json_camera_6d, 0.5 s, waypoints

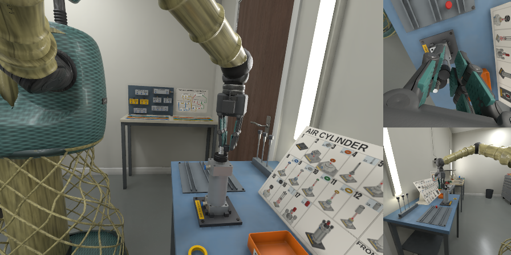R 114 44 543, -5 97 22, 90 14 -42, 20. Base. Camera 376, 6 -97 -22
{"arm": {"position": [0.114, 0.044, 0.543], "rotation": [0.435, -0.175, 0.883, 0.899, 0.139, -0.415], "gripper": 0.020}, "base": [0.000, 0.000, 0.000]}

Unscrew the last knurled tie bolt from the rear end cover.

{"arm": {"position": [0.096, 0.043, 0.541], "rotation": [-0.552, -0.212, 0.806, 0.832, -0.076, 0.550], "gripper": 0.012}, "base": [0.000, 0.000, 0.000]}
